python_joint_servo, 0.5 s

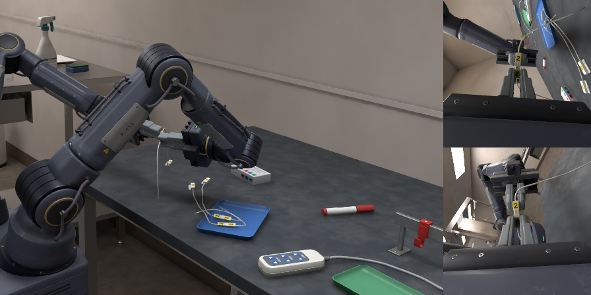R joints 9 35 -11 91 55 105 111, 430 -142 144, -27 96 -6, 42 6 -91, 9. L joints 19 45 45 107 67 37 -68, 443 -102 153, 3 -100 -6, 41 6 -91, 9. Torso joints 412. Camera -554 -1197 568, 72 63 -29, 67 -74 4
right.servo_j([0.160, 0.615, -0.194, 1.586, 0.962, 1.831, 1.942])
right.gripper.move(0.009)
left.servo_j([0.329, 0.790, 0.781, 1.874, 1.166, 0.654, -1.188])
left.gripper.move(0.009)
torso.move(0.412)

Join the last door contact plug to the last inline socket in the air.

right.servo_j([0.159, 0.614, -0.192, 1.587, 0.970, 1.828, 1.941])
right.gripper.move(0.000)
left.servo_j([0.323, 0.794, 0.789, 1.892, 1.177, 0.636, -1.204])
left.gripper.move(0.000)
